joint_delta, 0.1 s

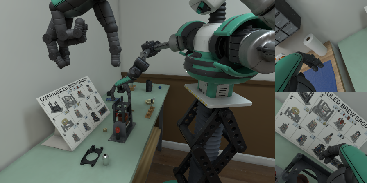R joints 73 48 -92 126 33 -91 103, 419 -121 199, 4 3 -100, 93 -36 3, 78, tips 15 0 125, 24 93 126, 6 93 125, -10 41 65, -21 40 59. L joints 83 78 -47 95 88 -89 6, 459 416 504, 0 -1 -100, -98 18 0, 80, tips 15 1 124, 24 -94 126, 7 -95 126, -10 -40 66, -22 -39 59. Torso joints 412. Base. Camera 397 722 551, -8 -94 -35, -100 9 -2

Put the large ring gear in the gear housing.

R529593531555551532409485t500509500i500491500m500489500r500500500l500500500 L501500500503500499502501t500500500i500500500m500500500r500500500l500500500 B500500500
